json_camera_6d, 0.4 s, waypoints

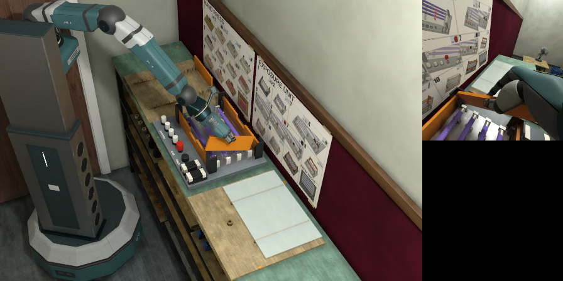R 77 -8 1836, 48 44 76, 47 60 -64, 0, tips 15 34 124, 17 52 125, 6 45 63. Base. Camera 2225, 0 -73 -68
{"arm": {"position": [0.077, -0.008, 1.836], "rotation": [0.740, -0.667, -0.084, 0.470, 0.603, -0.645], "gripper": 0.000, "thumb": [0.015, 0.034, 0.124], "index": [0.017, 0.052, 0.125], "middle": [0.006, 0.045, 0.063]}, "base": [0.000, 0.000, 0.000]}

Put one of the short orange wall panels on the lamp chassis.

{"arm": {"position": [0.115, -0.047, 1.824], "rotation": [0.747, -0.641, -0.177, 0.430, 0.668, -0.607], "gripper": 0.000, "thumb": [0.016, 0.042, 0.122], "index": [0.018, 0.044, 0.122], "middle": [0.006, 0.045, 0.064]}, "base": [0.000, 0.000, 0.000]}
